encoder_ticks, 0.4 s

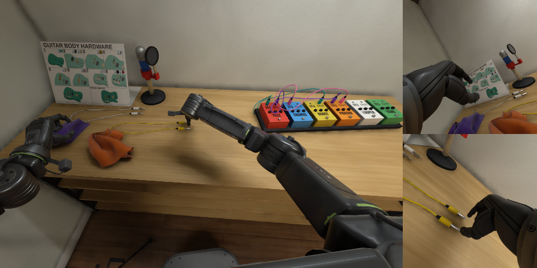R joints 59 11 -64 72 23 -71 63, 650 -9 51, 6 10 -99, 99 -11 5, 15, tips 13 20 104, 13 59 105, 5 36 62, -8 34 55, -18 33 50. L joints 123 97 -143 134 -26 -44 113, 498 348 214, 78 -6 -63, -63 -16 -76, 15, tips 13 -20 105, 13 -59 105, 6 -37 62, -8 -34 55, -18 -33 50. Torso joints 689. Base. Head -6 49. Camera 131 -7 556, 65 -7 -76, -11 -99 0
2719,2173,1324,2866,2310,1239,2768,15,13,20,104,13,59,105,5,36,62,-8,34,55,-18,33,50,3446,3155,420,3575,1750,1548,3337,15,13,-20,105,13,-59,105,6,-37,62,-8,-34,55,-18,-33,50,689,0,0,2048,1975,2605

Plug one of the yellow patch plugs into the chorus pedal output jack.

2716,2146,1317,2843,2295,1244,2778,15,13,20,104,13,59,105,5,36,62,-8,33,56,-18,33,50,3445,3155,420,3574,1749,1549,3338,15,13,-20,105,12,-59,105,6,-37,63,-9,-34,55,-18,-33,50,689,0,0,2048,1974,2604
